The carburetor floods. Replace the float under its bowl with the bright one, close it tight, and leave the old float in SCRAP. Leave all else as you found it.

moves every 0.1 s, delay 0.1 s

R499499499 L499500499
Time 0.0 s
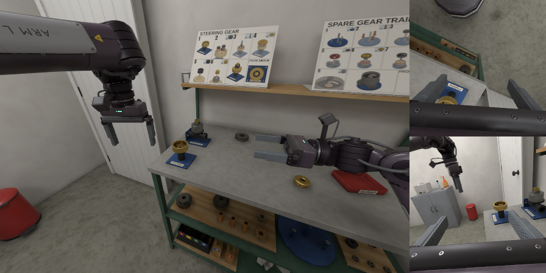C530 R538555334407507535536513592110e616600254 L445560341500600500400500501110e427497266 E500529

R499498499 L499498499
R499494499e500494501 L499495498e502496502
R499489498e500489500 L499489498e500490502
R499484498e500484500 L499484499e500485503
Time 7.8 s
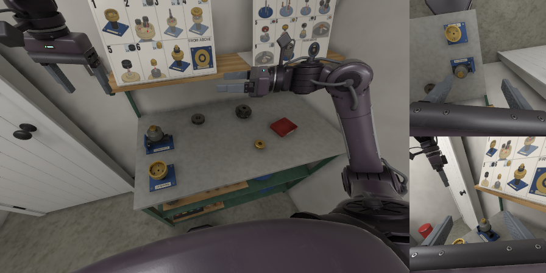C552 R513557346406522528532517593092e610590279 L423555332494600501400494501081e420488254 E488551

R496529506493512489500 L502512504501517505500
R496529506493512488500 L502513504500517505500
R497529506493512488500 L502513504500518505500
R498530506493512488500e494495513 L502512504501518505500
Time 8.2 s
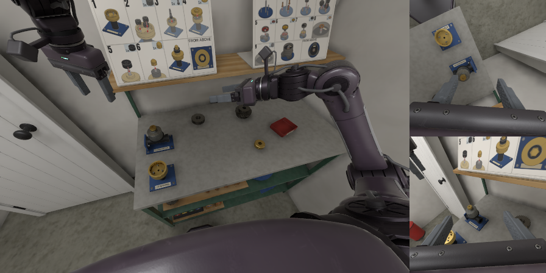C552 R512570350418541540551520584092e611586280 L424561335487599504405486527070e421489255 E488551

R497529506494512488500e491496516 L502512504501517505500
R497528505494512489500e492491518 L502512503501517505500e497505506
R497528505493512489500e492487519 L503512503501517505500e493508508
R498529506493512488500e489487522 L502512504501517505500e492508508
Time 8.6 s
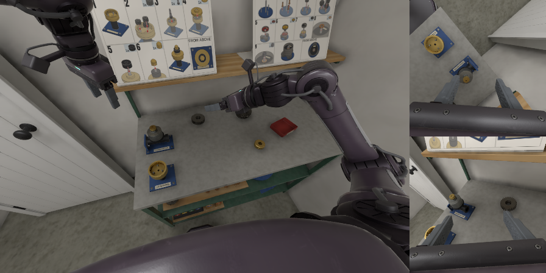C552 R511585353437560549571517569092e608581288 L426567337480597511418477553065e419490256 E488551

R498528505493512488500e484488524 L502512505501518505500e496506507
R498528504493512489500e481489525 L503513505500517505500e496506507
R498528504493512489500e479488525 L503512504500517505500e494507508
R498528504493512488500e479481525 L503512504501517505500e494507506
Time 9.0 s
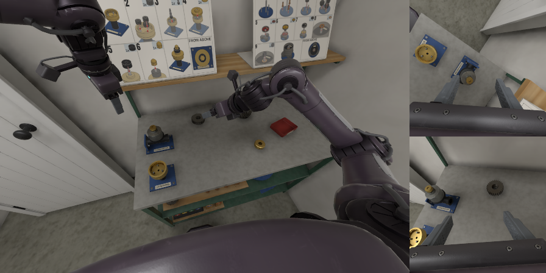C552 R511596356456573552583512555092e604577295 L427572340476596516435472571065e417492258 E488551

R498526503494511489500e481472525 L503512504501518505500e494507506
R499523503494510490500e483469521 L503511504501518505500e493509507
R500517502496508492500e485474516 L504512504501517505500e495508507
R500511500497505495500e489483510 L504512505501517505500e495508507
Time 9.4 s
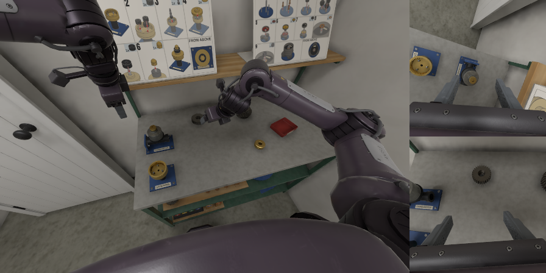C552 R510607358476583550592502540092e596567305 L429578342474594524459467585065e414495260 E488551

Re494492505 L504512505500517505500e493510508
R501501498 L504511504500517505500e494509507
R501500498500500500500 L505512504501517505500e493509507
L505511505501518505500e491511507
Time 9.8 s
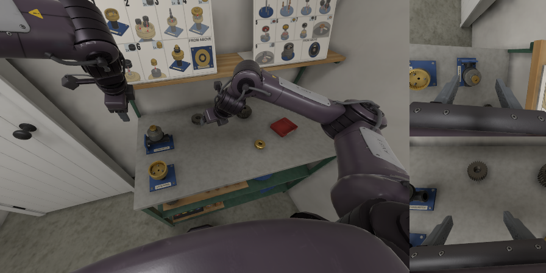C552 R510609358480585549593500537092e594562308 L431583345474592531485464592065e411498262 E488551

L504512505501518505500e490514508
L504512505501517505500e491514508
R499499499 L504512504500517505500e494511507
L505512504501517505500
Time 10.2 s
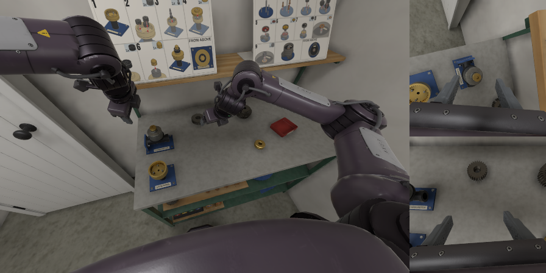C552 R510609358480585549593500537092e594562308 L433590348477589539516464592065e406504264 E488551

L505512504501517505500e494510505
L505512504501517505500e492513506
L505512505501517505500e493512505
L504512505500518505500e492513505
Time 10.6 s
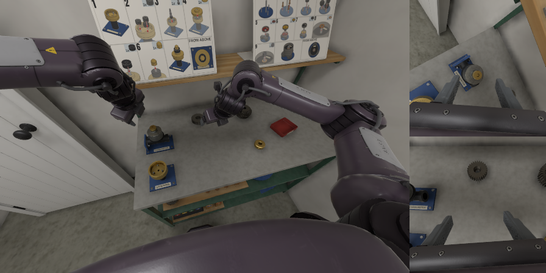C552 R510609358480585549593500537092e594562308 L435595350481587545539465585065e404507265 E488551

L504512504500518505500e490516505
L505512504501517505500e489518505
L505512504501517505500e490518505
L506512504501517505500e493514504
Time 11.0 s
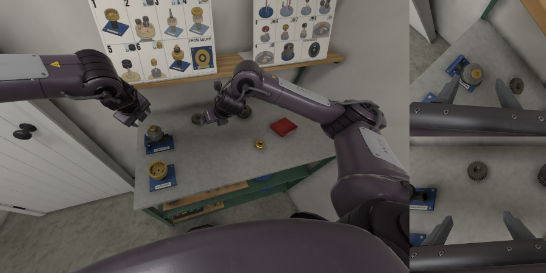C552 R510609358480585549593500537092e594562308 L437601353487585550566469569065e398515267 E488551

L506511504501518505500e493514503
L505511504501518505500e492516503
L505511504500516504500e494513503
L505510503500514504500
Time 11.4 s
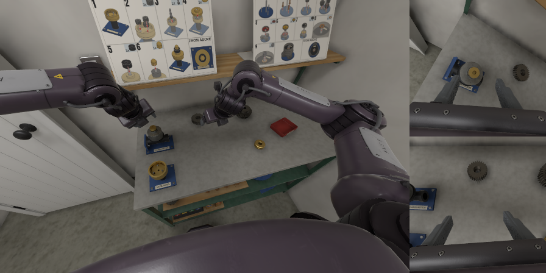C552 R510609358480585549593500537092e594562308 L439606355494584553582473551065e395519267 E488551

L503507502501511503500
L502505501501507502500
L501502499500503501500
hold
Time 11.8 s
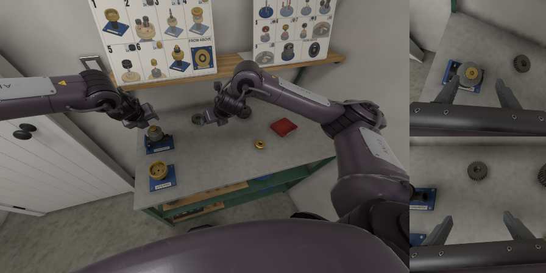C552 R510609358480585549593500537092e594562308 L441609356498584554589477539065e394522268 E488551

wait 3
R500499498 L500499498
hold
R500498498 L500498498
hold
hold
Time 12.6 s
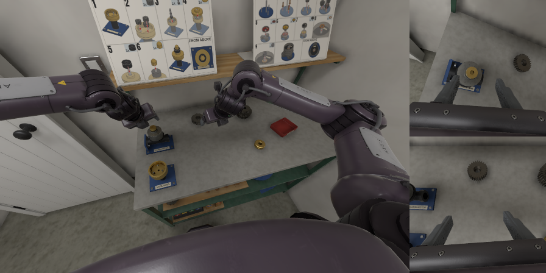C552 R510609358480585549593500537092e594562308 L441609356498584554589477539065e394522268 E488551

L500501499499497499478
L499502500497494498500
L498503501495490497500
L498504502493486496500
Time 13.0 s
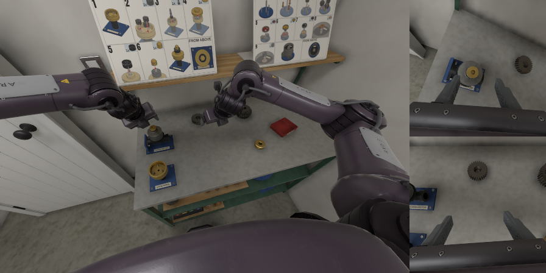C552 R510609358480585549593500537092e594562308 L440609356497586551586476545056e395522269 E488551

L499505501493485495500
L499505501493485495500
L498504501492485495500
L498504501492485495500
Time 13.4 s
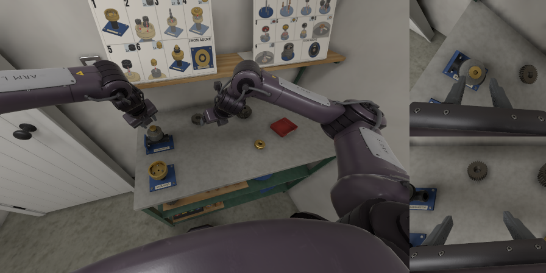C552 R510609358480585549593500537092e594562308 L440612357493591540572477566043e400523274 E488551

L498505501493485496500
L498505501493485496500
L499504501493485495500e516505513
L499504501492484495500
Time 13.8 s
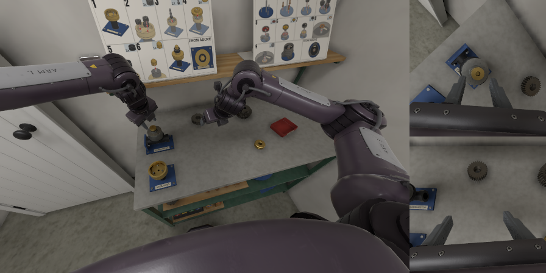C552 R510609358480585549593500537092e594562308 L439614359492596527553481583043e405526279 E488551

L499504501492484496500
L499504501493485495500
L499504500493485495500
L499504500493485495500
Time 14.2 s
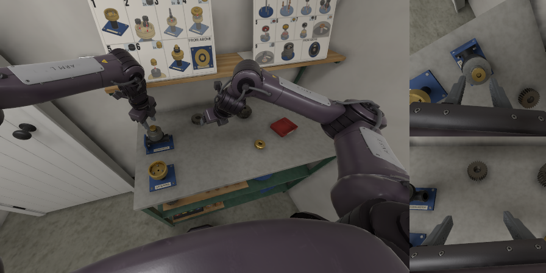C552 R510609358480585549593500537092e594562307 L439616360494599512527490596043e412529285 E488551

L500504500493486496500
L500504500493486496500e519507510
L500504499495489497500e517503508
L499504499497492498500e514504507
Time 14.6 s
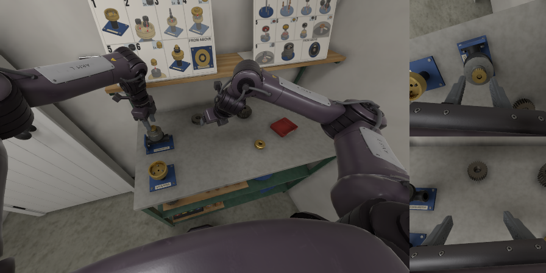C552 R510609358480585549593500537092e594562307 L439619360499600502507498600043e418532288 E488551

L499507500498496499500
L499512500
L499513499
L499511499
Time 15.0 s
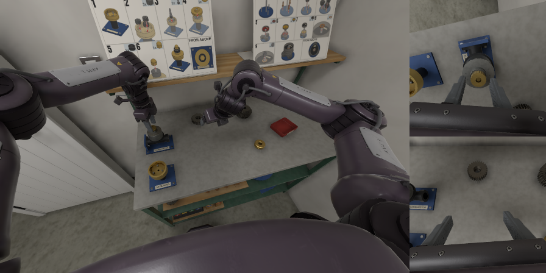C552 R510609358480585549593500537092e594562307 L438622361500600500503500600043e420534290 E488551

L499506498
L500502497
hold
hold
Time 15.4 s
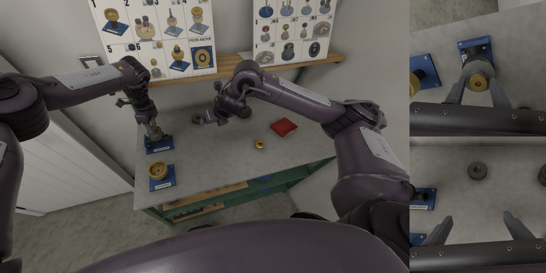C552 R510609358480585549593500537092e594562307 L438625361500600500504500600043e420535290 E488551

hold
hold
L499500498
hold
hold
L499499498
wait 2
L500500498500500499495
L500500498500500499473
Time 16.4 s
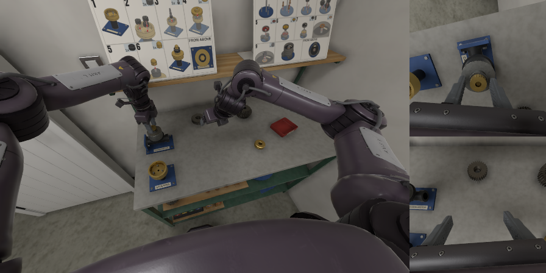C552 R510609358480585549593500537092e594562307 L438625361500600500504500600043e420535290 E488551

hold
hold
hold
hold
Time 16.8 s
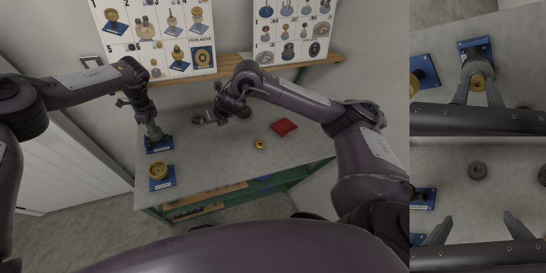C552 R510609358480585549593500537092e594562307 L438625361500600500504500600028e420536290 E488551

hold
L500499498500496500500
L500499498500476500500
L500499498500456500500
L500499498500447500500e503506502
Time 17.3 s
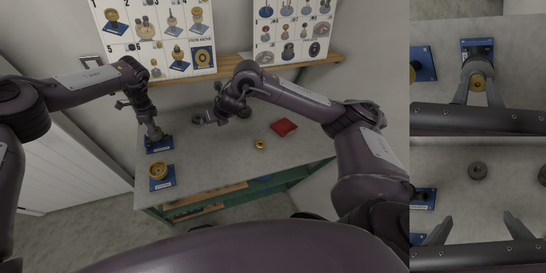C552 R510609358480585549593500537092e594562307 L438625361500600500479500598028e420537290 E488551

L500499498500445500500e505500502
L500499498500445500500e505500502
L500499498500445500500e505502502
L500499498500445500500e505502502
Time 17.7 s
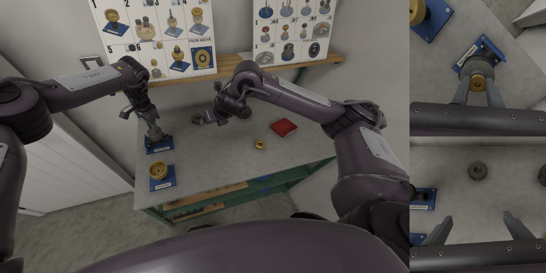C552 R510609358480585549593500537092e594562307 L438625361500600500414500551028e419538290 E488551

L499499498500445500500e504503502
L499499498500444500500e505505503
L499499498500447500510
L499499498500465500500
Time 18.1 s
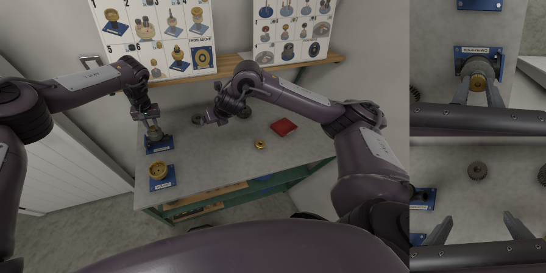C552 R510609358480585549593500537092e594562307 L438625361500600500404500470028e419538290 E488551

hold
L499499498500517500500
L500499498500543500500
L501500498500554500500e508491501
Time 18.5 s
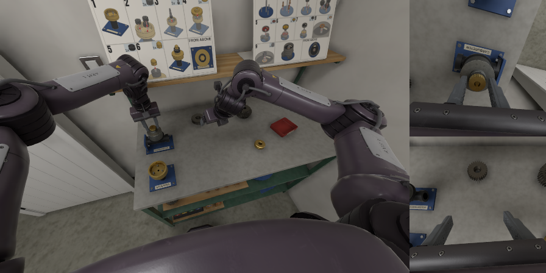C552 R510609358480585549593500537092e594562307 L438625361500600500405500470038e419539290 E488551

L500499497500555500500
L499499498500555500500
L500499498500555500500
L500500498500555500500
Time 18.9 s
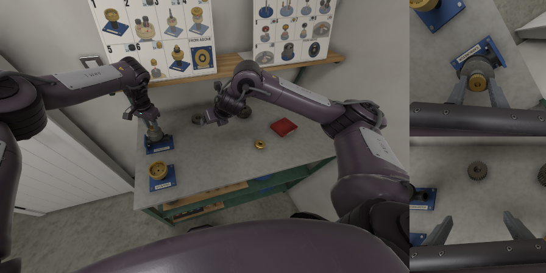C552 R510609358480585549593500537092e594562307 L438625361500600500414500551038e420535290 E488551

L500499498500555500500e505499501
L500499498500555500500e503504502
L499499498500551500478
L499500498500535500500
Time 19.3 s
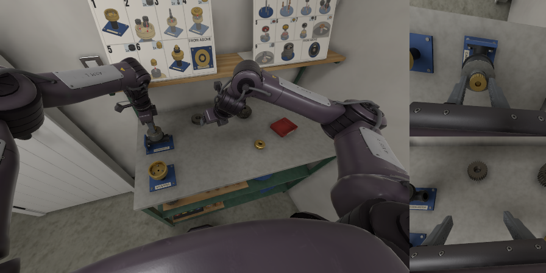C552 R510609358480585549593500537092e594562307 L438625361500600500479500598038e421533290 E488551

hold
L500499498501483500500
L500499498500457500500
L500499498500446500500
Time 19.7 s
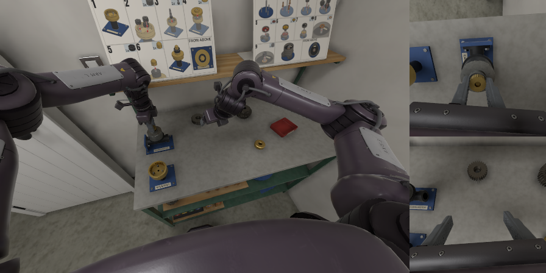C552 R510609358480585549593500537092e594562307 L438625361500600500480500598028e421532289 E488551

L500499498501444500500
L500499498501444500500e501512503
L500499498501445500500e502507502
L500499498501445500500e503504502
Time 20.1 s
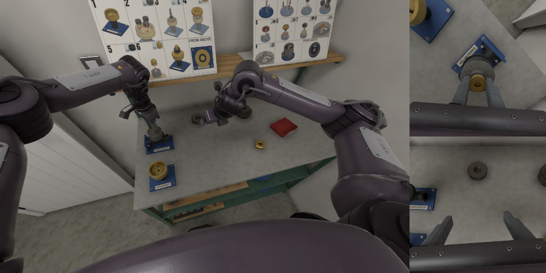C552 R510609358480585549593500537092e594562307 L438625361500600500414500550028e420537290 E488551

L500499498501445500500e504501502
L499499498501445500500
L499499498500448500510e503507502
L499499498500465500500
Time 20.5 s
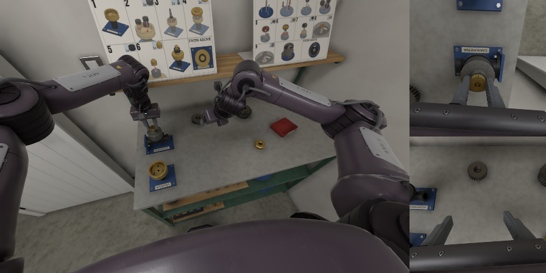C552 R510609358480585549593500537092e594562307 L438625361500600500404500470028e419538290 E488551

hold
L500499498500517500500e507494501
L500500498500542500500
L500499498500553500500
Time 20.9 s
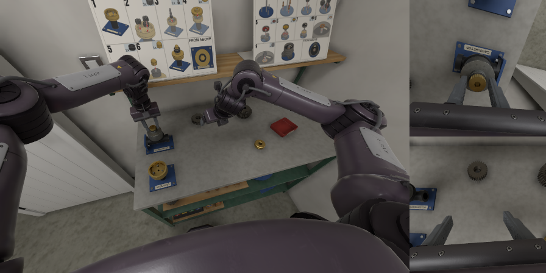C552 R510609358480585549593500537092e594562307 L438625361500600500405500470038e420538290 E488551

L500499498500556500500
L500499498500556500500
L500499498500555500500
L500500498501554500500e503499501
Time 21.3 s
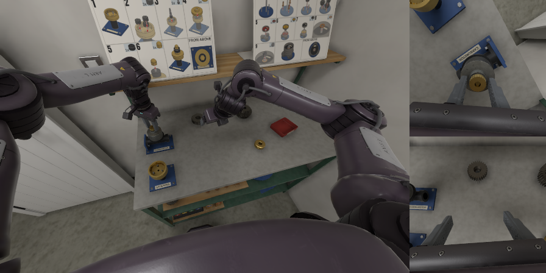C552 R510609358480585549593500537092e594562307 L438625361500600500414500551038e421533290 E488551

L499499498501555500500e501504502
L499500498500555500500e503504502
L500500498500552500478e506502503
L500499498500535500500
